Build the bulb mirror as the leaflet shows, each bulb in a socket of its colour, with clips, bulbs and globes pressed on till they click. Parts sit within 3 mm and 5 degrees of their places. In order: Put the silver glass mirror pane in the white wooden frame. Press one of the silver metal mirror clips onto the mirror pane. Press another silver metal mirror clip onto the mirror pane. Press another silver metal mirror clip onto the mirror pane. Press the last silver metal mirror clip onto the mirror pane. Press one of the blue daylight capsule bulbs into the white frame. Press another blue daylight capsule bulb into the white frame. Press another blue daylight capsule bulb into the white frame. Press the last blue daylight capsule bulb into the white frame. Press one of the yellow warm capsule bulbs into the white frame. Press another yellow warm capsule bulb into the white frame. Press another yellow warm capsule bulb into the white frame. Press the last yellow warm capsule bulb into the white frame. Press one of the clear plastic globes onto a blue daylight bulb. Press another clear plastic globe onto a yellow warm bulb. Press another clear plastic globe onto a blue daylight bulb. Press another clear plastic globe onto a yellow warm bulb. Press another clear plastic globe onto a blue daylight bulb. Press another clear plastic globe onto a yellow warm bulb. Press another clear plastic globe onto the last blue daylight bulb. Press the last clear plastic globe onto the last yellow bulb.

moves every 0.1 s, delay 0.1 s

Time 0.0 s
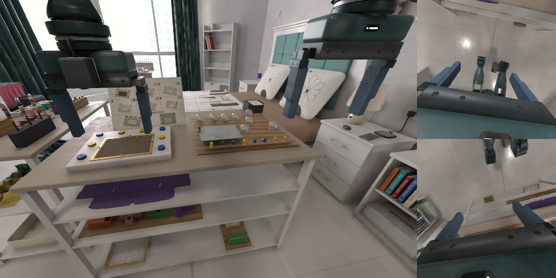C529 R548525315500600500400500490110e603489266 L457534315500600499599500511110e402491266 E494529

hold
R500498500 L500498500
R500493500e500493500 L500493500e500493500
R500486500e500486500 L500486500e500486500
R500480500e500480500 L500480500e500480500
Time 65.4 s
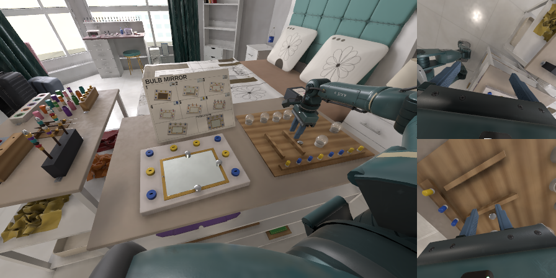C542 R601617385500600499499501600039e606542313 L397566258500600500450500587110e372529189 E474542

R533502507501495499500
R521503504
R511502502
R503501501
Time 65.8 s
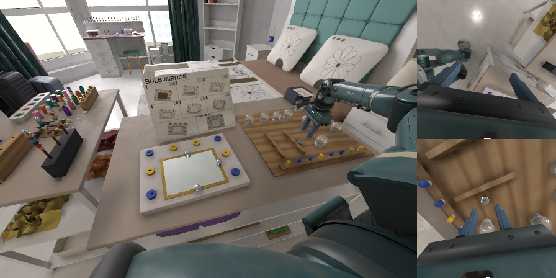C542 R614617387500600500493500600039e603542315 L397565257500600500450500586110e372529189 E474542

hold
hold
hold
R497509498
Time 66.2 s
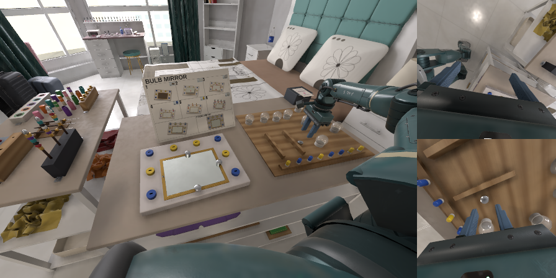C542 R614618387500600500493500600039e603542315 L397565258500600500450500587110e372529189 E474542

R495518496
R496525497
R498527499
R499525500
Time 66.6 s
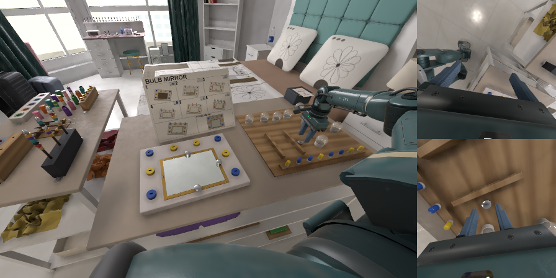C542 R612625386500600500493500600039e603544316 L397565258500600500450500587110e372529189 E474542

R500520500
R500512500
hold
hold
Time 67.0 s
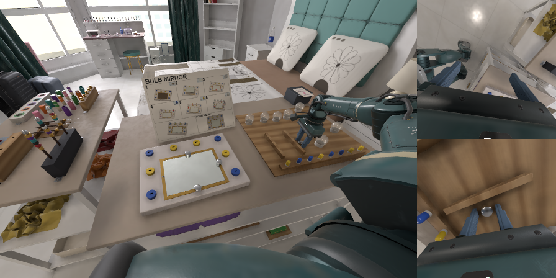C542 R612632386500600500493500600039e600548318 L397565258500600500450500587110e372529189 E474542

R500500500499500500471
hold
hold
hold
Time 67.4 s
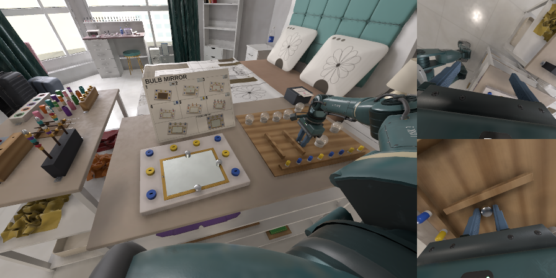C542 R612632386500600499493501600024e600548318 L397566257500600500450500587110e372529189 E474542

hold
hold
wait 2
R500485500
R498470499
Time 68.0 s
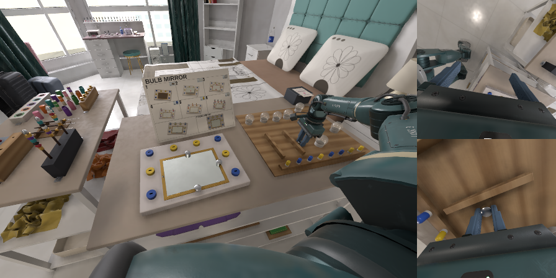C542 R612632386500600499493501600023e600548318 L397565258500600500450500587110e372529189 E474542

R488461496
R475462491500499501500
R460475487
R450489483
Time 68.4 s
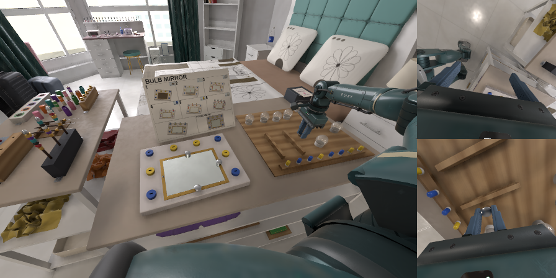C542 R605617384500600500492500600023e606542313 L397566258500600500450500587110e372529189 E474542

R444497481
R444499481
R444500481e499497503
R444500480e496496506
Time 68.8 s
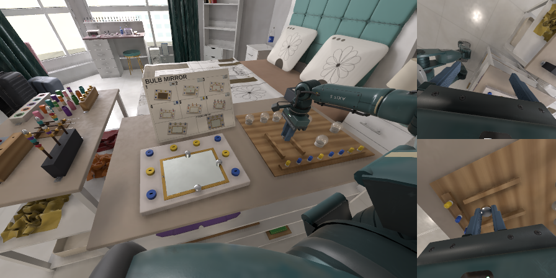C542 R582616376500600500492500600023e609541309 L397566258500600500450500587110e372529189 E474542

R444500481e492497509
R444500481e488498512
R444500481e485497515
R445500481499500501500e482497517
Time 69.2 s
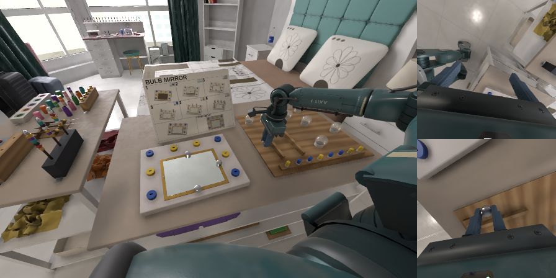C542 R559616368500600500492500600023e606540313 L397566258500600500450500587110e372529189 E474542

R444500480e479498519
R444500480e476497520
R444500481e471496522
R444500481
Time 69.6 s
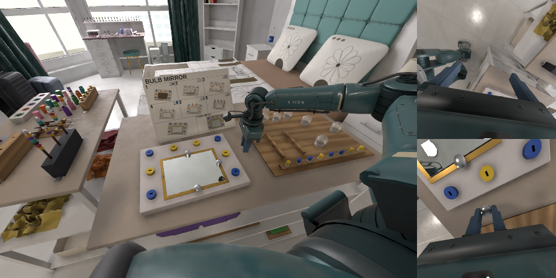C542 R535616361500600500492500600023e597538321 L397566257500600500450500586110e372529189 E474542

R445500481
R446500481499499501500
R445500480
R445500481e454497517
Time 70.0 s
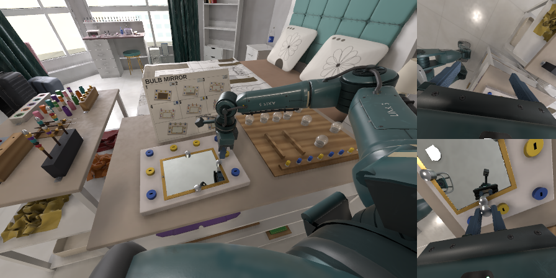C542 R512616353500600500491500600023e582538330 L397566258500600500450500587110e372529189 E474542

R444500481
R445500481
R446500480
R446500481
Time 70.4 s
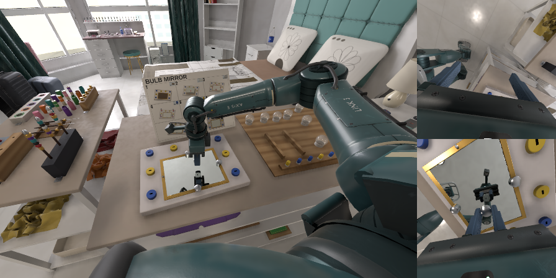C542 R489616345500600500491500600023e562538336 L397566258500600500450500587110e372529189 E474542

R449500482
R454501484
R462503487
R471505490
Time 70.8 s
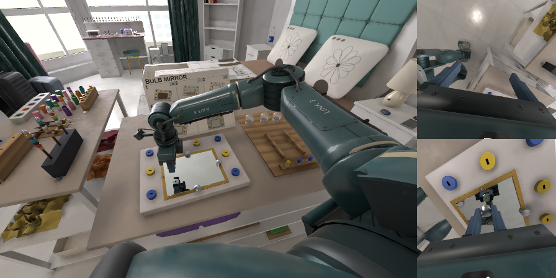C542 R468616338500600501491499600023e542539337 L397566258500600500450500587110e372529189 E474542

R481507494
R490507497
R496505499
hold
